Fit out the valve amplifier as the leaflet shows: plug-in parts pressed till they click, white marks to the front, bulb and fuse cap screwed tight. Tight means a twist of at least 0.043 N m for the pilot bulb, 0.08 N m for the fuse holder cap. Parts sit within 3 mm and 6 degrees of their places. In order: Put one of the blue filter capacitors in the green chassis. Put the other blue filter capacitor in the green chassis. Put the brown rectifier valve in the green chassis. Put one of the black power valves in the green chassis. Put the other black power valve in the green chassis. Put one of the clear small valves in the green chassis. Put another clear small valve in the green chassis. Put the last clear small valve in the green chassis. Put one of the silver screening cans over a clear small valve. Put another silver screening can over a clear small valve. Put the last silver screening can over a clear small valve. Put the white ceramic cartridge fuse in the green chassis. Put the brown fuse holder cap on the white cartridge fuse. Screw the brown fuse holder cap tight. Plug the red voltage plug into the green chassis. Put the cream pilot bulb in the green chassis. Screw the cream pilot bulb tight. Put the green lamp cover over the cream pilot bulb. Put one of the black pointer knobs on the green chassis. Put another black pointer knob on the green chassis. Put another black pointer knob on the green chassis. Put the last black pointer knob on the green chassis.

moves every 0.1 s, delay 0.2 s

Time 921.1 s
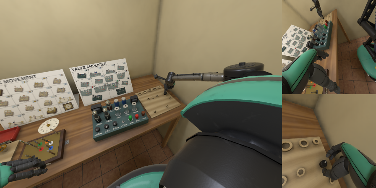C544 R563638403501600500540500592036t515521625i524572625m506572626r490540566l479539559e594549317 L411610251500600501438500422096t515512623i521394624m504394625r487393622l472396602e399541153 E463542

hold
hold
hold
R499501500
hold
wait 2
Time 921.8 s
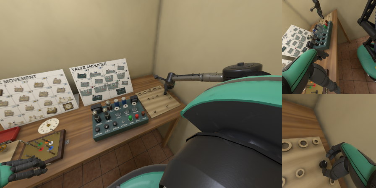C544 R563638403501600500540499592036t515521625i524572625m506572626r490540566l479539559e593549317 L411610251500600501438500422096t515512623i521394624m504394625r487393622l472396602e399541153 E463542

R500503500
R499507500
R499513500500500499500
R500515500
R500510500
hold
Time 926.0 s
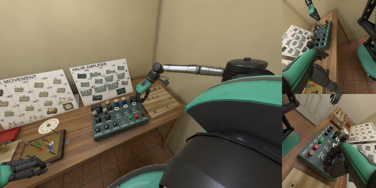C544 R508615353500600502414501449017t515531624i523563625m505564625r490543556l478542551e593546318 L411610251500600501438500422096t515512623i521394624m504394625r487393622l472396602e399541153 E463542

R473488475500461500500
R473489475500461499500e458504518
R472489475500461499500
R472492475500462499500
R473496474500462499500
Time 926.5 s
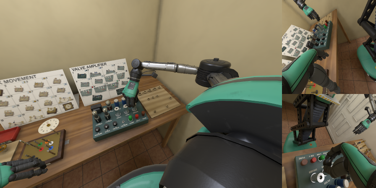C544 R494610340500600501468501405017t515531624i523563625m505564625r490543556l478542551e574550328 L411610251500600501438500422096t515512623i521394624m504394625r487393622l472396602e399541153 E463542

R475505475500462499500
R478515479500464500500e453506503
R483526484500469500500
R490533491500475500500
R496534495500483500500
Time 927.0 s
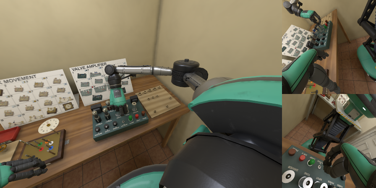C544 R481612328500600501535501406017t515531624i523563625m505564625r490543556l478542551e550553332 L411610251500600501438500422096t515512623i521394624m504394625r487393622l472396602e399541153 E463542

R499530499500491500500
R500521500
Rt501518494i499491497
hold
R501499500
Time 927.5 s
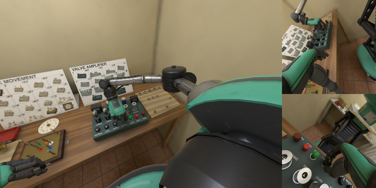C544 R479627326500600500554500416017t515531624i523563625m505564625r490543556l478542551e540559330 L411610251500600501438500422096t515512623i521394624m504394625r487393622l472396602e399541153 E463542

hold
R501501500500501499500
R500504500499504498500
R500506500499505498500
R500507501
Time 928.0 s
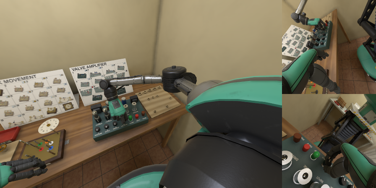C544 R480627326501600500553500415017t515531624i524562625m505564625r490543556l478542551e540559330 L411610251500600501438500422096t515512623i521394624m504394625r487393622l472396602e399541153 E463542

R500509500
R500515500
R500515500
Rt502519494
R501505500t502521493i498490497
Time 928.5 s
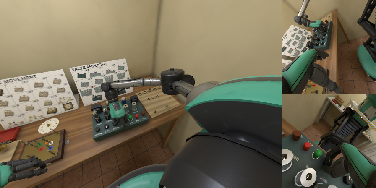C544 R480632327503600499550498413017t515531624i524562625m505563625r490543556l478542551e539562329 L411610251500600501438500422096t515512623i521394624m504394625r487393622l472396602e399541153 E463542

Rt502523492i498489497m500489496
hold
R501507500i498489496e499499500
R501510500500501500500
R501511500500502500500
R501510500
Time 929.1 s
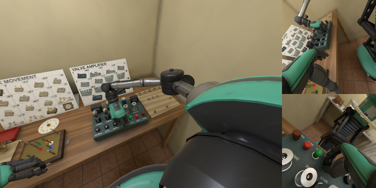C543 R480633327502600500550499413017t515531624i524562625m505563625r490543556l478542551e539562330 L411610251500600501438500422096t515512623i521394624m504394625r487393622l472396602e399541153 E463542

Rt503525491m500489496
hold
Rt503526490i498489497m500488496
R501506500
R501501500
R501499500
Rt503525491m501489495
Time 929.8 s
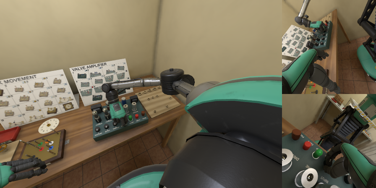C543 R479633327502600500548499412016t515531624i524562625m505563625r490543556l478542551e539562330 L411610251500600501438500422096t515512623i521394624m504394625r487393622l472396602e399541153 E463542

Rt503522492i499490497
Rt502521493i499491497m500490496
Rt502520493i498492497
Rt501510497i499496499m500495498
R501501500t500501500i500500501m501500500
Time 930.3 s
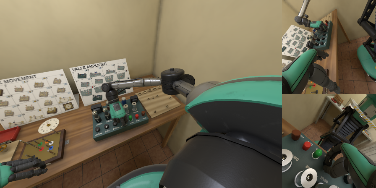C544 R480633327502600500548499412017t515531624i524562625m506563625r490543556l478542551e539562330 L411610251500600501438500422096t515512623i521394624m504394625r487393622l472396602e399541153 E463542

Rt500499500i500501500m501501500
Rt500499500i500502500m500501500
Rt500499500m500502500
R500501501t501498500i500503500m500503500
Rt501494500i500505500m500506500r500498504l500499503
Rt500495500i500505500r500499503
Rt500498500m500502500r500498506l501498506
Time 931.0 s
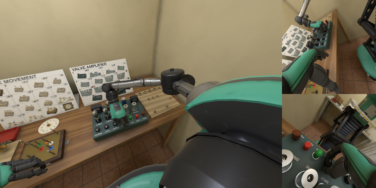C544 R480633327502600500548499412023t515527624i524565625m506567625r490543556l478542551e539562329 L411610251500600501438500422096t515512623i521394624m504394625r487393622l472396602e399541153 E463542

R500494499r500499505l500499503
R500485500r500500504l500500503
R500475500r500500502l500500502
R500467500r500500502
R500461500
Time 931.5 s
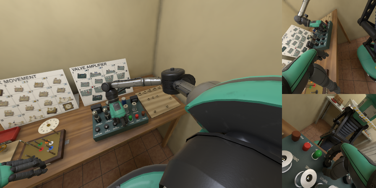C544 R480631326502600500548499412032t515523624i524570625m506571625r490541563l478540557e540561330 L411610251500600501438500422096t515512623i521394624m504394625r487393622l472396602e399541153 E463542

R500456500r500500502l501500501e504481505
R500455500e503480505
R500458500e500477505
R500465500l500499501e499478504
R499470500e500482502
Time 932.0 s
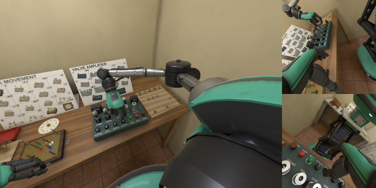C544 R479610327502600500548499412032t515523624i524570625m506570625r490541566l479540559e543553332 L411610251500600501438500422096t515512623i521394624m504394625r487393622l472396602e399541153 E463542

R500480500
R500491500
hold
R500500500
hold
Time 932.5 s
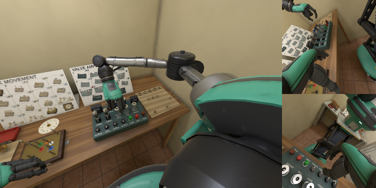C544 R479597327502600500548499412032t515523624i524570625m506570625r490541566l479539560e543546333 L411610251500600501438500422096t515512623i521394624m504394625r487393622l472396602e399541153 E463542

hold
hold
hold
hold
hold
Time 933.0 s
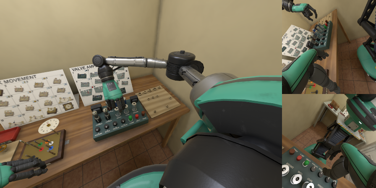C544 R479597326502600499548499412032t515523624i524570625m506570625r490541566l479539560e543546333 L411610251500600501438500422096t515512623i521394624m504394625r487393622l472396602e399541153 E463542

hold
hold
hold
hold
hold
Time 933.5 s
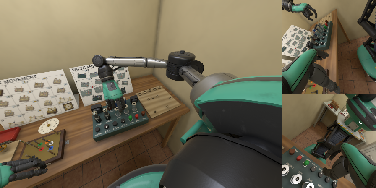C544 R479597326502600499548499412032t515523624i524570625m506570625r490541566l479539560e543546333 L411610251500600501438500422096t515512623i521394624m504394625r487393622l472396602e399541153 E463542

done
